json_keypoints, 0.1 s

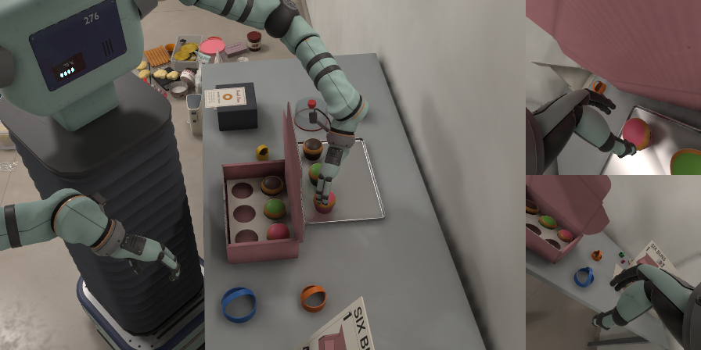R 437 -149 1011, 6 5 -100, 80 60 7, 55, tips 13 5 105, 18 73 106, 3 73 106. L 482 298 906, -1 0 -100, -45 89 1, 64, tips 13 -1 105, 18 -78 105, 3 -78 105. Base. Camera 969 -377 1880, -48 46 -75, 71 71 -2
{"right": {"points": [429.6, -154.6, 1130.3, 406.6, -171.7, 1007.9, 466.5, -126.6, 1013.4], "thumb": [12.6, 5.3, 105.0], "index": [17.7, 73.0, 105.6], "middle": [3.5, 73.3, 105.8]}, "left": {"points": [482.5, 297.7, 1025.7, 462.7, 335.6, 906.0, 500.5, 260.4, 905.5], "thumb": [12.7, -1.0, 104.7], "index": [18.0, -77.9, 105.3], "middle": [3.2, -77.7, 105.2]}, "base": [0.0, 0.0, 0.000]}

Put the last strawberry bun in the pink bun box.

{"right": {"points": [428.4, -154.2, 1130.9, 405.4, -171.3, 1008.4, 465.4, -126.2, 1014.0], "thumb": [12.7, 5.1, 105.0], "index": [17.7, 73.2, 105.6], "middle": [3.5, 73.5, 105.9]}, "left": {"points": [481.1, 299.2, 1023.2, 461.8, 336.6, 903.2, 499.7, 261.3, 903.2], "thumb": [12.8, -0.9, 104.7], "index": [18.0, -78.0, 105.3], "middle": [3.3, -77.8, 105.3]}, "base": [-0.1, 0.1, -0.001]}
